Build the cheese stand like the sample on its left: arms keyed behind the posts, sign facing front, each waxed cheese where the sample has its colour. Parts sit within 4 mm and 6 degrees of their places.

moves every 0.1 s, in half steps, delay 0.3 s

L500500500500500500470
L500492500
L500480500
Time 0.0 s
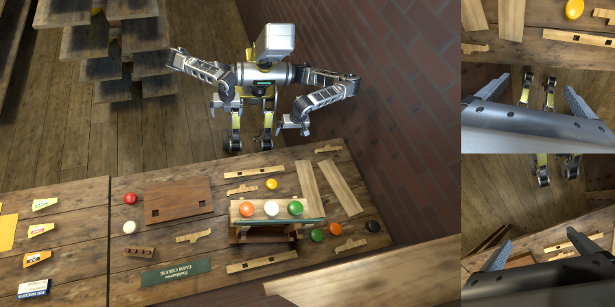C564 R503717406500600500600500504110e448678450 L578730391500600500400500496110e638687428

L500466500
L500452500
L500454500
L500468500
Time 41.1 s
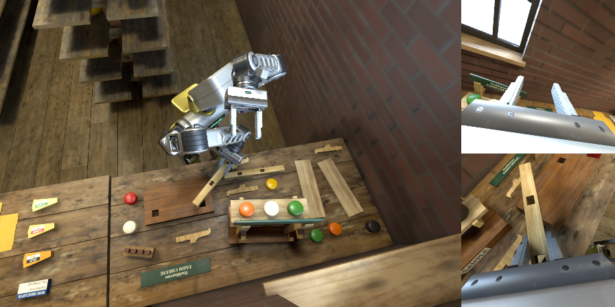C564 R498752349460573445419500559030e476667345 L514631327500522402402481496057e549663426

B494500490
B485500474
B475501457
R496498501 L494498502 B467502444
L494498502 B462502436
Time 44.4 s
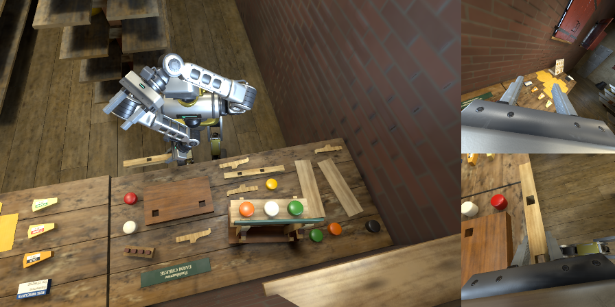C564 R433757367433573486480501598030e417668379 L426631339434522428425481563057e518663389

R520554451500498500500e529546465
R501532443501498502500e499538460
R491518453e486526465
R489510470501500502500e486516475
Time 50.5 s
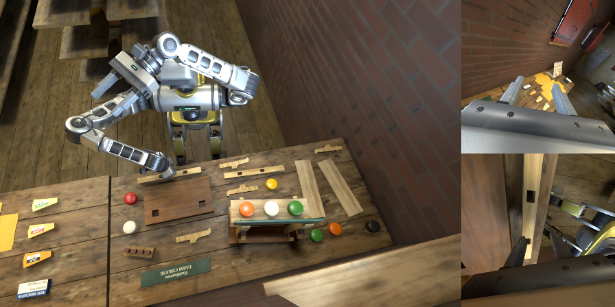C564 R437761356521594527448487584048e361687365 L426615339434522428425481563057e518648389

R479516486505538468500
R483514488503532475500
R488510491502522483500
R493506495500514490500
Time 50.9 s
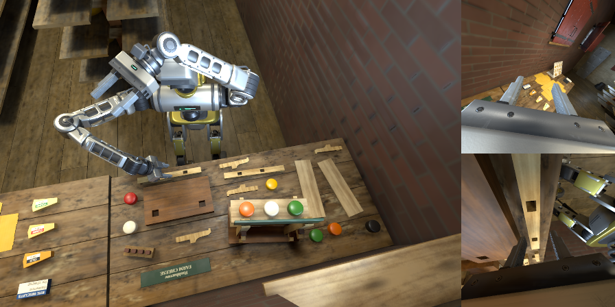C564 R432765353554582520468498595048e343699378 L426615339434522428425481563057e518648389

R499504498500508497500
R500502500
R500500500500500500500
hold
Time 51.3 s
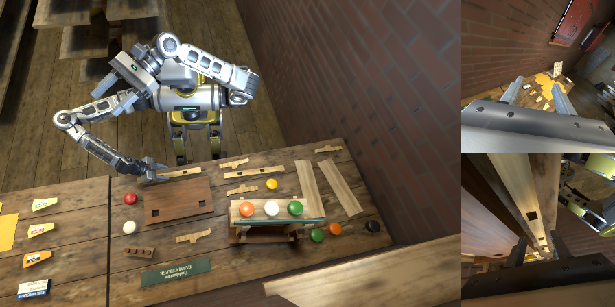C564 R431766352563576513480500598048e339703384 L426615339434522428425481563057e518648389

hold
R507508502
R515518503500498500500
R525532506
R533540507
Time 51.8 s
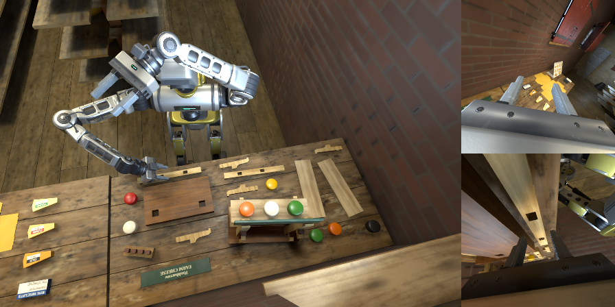C564 R431767352563576513480500598048e339703383 L426615339434522428425481563057e518647389

R533540507
R528532506
R518522504
R510514503e515496486
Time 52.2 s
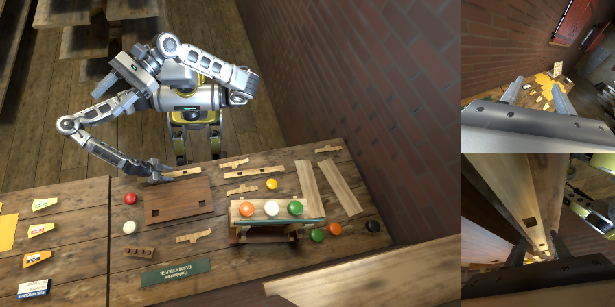C564 R438775353563576514479500598048e344704376 L426615339434522428425481563057e518647389

Re509494493
hold
R500500500
hold
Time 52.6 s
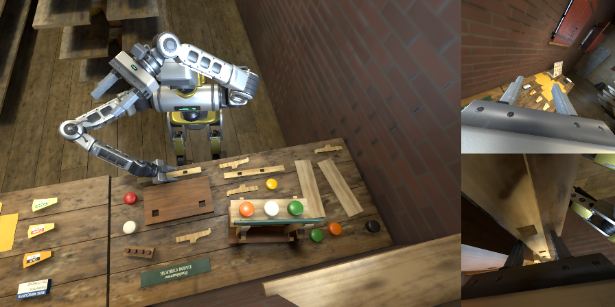C564 R440778354563576513479500598048e347704373 L426615339434522428425481563057e517648389

R500500500500500500460
R500500500500500500460
R500498500500500500460
R500500500500500500490
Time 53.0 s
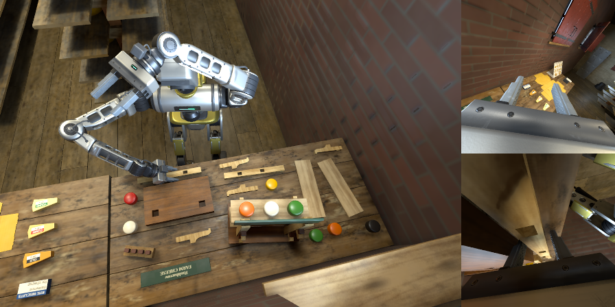C564 R440778354563576513479500598044e346704373 L426615339434522428425481563057e517648389

R500500500500500500490
R500500500500500500490
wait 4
R500484500
R498466501
R496444508
R491424517497496500500
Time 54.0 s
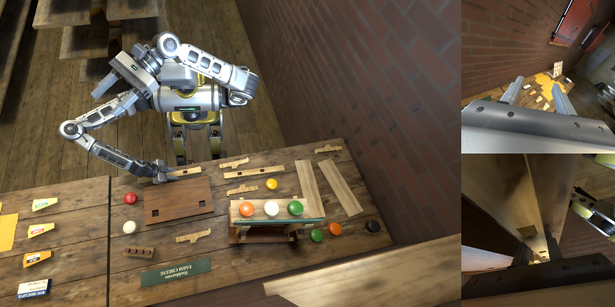C564 R440777354563576514479500598030e346704374 L426615339434522428425481563057e517648389

R482402519490488500500
R477392516482480499500
R474404505468470505500
R472424494453460511500
